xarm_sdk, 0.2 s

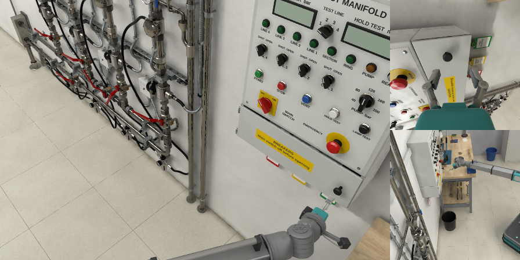R 458 -1039 1138, 73 -63 -26, -20 17 -97, 56. Camera -127 -642 2020, 72 1 -70, 2 -100 0
arm.set_servo_cartesian([458.3, -1038.8, 1138.2, -105.1, 0.0, -130.7])
arm.set_gripper_position(675)

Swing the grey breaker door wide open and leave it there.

arm.set_servo_cartesian([471.0, -1049.6, 1139.0, -105.0, 0.1, -130.7])
